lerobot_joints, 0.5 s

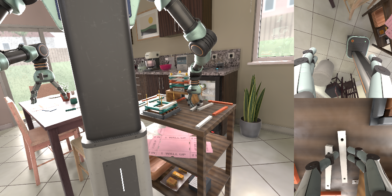R joints -10 41 67 47 -63 -50, 315 -550 23, 0 1 -100, 84 54 0, 21, tips 0 -19 146, 12 18 147, -12 18 147. L joints -29 35 138 31 -102 116, 260 299 221, 0 0 -100, 0 -100 0, 126, tips 0 75 145, 12 -74 147, -12 -74 147. Torso joints 930. Base. Camera -626 -9 385, 94 -21 -26, -24 -97 -9
{"right_j1.pos": -9.7, "right_j2.pos": 41.5, "right_j3.pos": 66.5, "right_j4.pos": 47.3, "right_j5.pos": -63.4, "right_j6.pos": -50.4, "right_grip.pos": 16, "right_thumb_x.pos": 0.0, "right_thumb_y.pos": -19.3, "right_thumb_z.pos": 145.7, "right_index_x.pos": 11.5, "right_index_y.pos": 18.3, "right_index_z.pos": 146.6, "right_middle_x.pos": -11.5, "right_middle_y.pos": 18.4, "right_middle_z.pos": 146.8, "left_j1.pos": -28.9, "left_j2.pos": 35.4, "left_j3.pos": 137.8, "left_j4.pos": 31.2, "left_j5.pos": -101.9, "left_j6.pos": 116.1, "left_grip.pos": 100, "left_thumb_x.pos": 0.0, "left_thumb_y.pos": 75.1, "left_thumb_z.pos": 145.4, "left_index_x.pos": 11.5, "left_index_y.pos": -74.1, "left_index_z.pos": 146.5, "left_middle_x.pos": -11.5, "left_middle_y.pos": -74.1, "left_middle_z.pos": 146.5, "t1.pos": 930.1, "forward.pos": 0.0, "left.pos": 0.0, "turn_left.pos": 0.0}

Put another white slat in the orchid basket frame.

{"right_j1.pos": -8.7, "right_j2.pos": 40.6, "right_j3.pos": 64.7, "right_j4.pos": 46.6, "right_j5.pos": -62.7, "right_j6.pos": -51.4, "right_grip.pos": 0, "right_thumb_x.pos": 0.0, "right_thumb_y.pos": -8.1, "right_thumb_z.pos": 142.3, "right_index_x.pos": 11.5, "right_index_y.pos": 10.2, "right_index_z.pos": 144.5, "right_middle_x.pos": -11.5, "right_middle_y.pos": 9.4, "right_middle_z.pos": 144.9, "left_j1.pos": -28.9, "left_j2.pos": 35.3, "left_j3.pos": 137.8, "left_j4.pos": 31.1, "left_j5.pos": -102.0, "left_j6.pos": 116.0, "left_grip.pos": 100, "left_thumb_x.pos": 0.0, "left_thumb_y.pos": 75.2, "left_thumb_z.pos": 145.4, "left_index_x.pos": 11.5, "left_index_y.pos": -74.1, "left_index_z.pos": 146.5, "left_middle_x.pos": -11.5, "left_middle_y.pos": -74.1, "left_middle_z.pos": 146.5, "t1.pos": 930.1, "forward.pos": 0.0, "left.pos": 0.0, "turn_left.pos": 0.0}
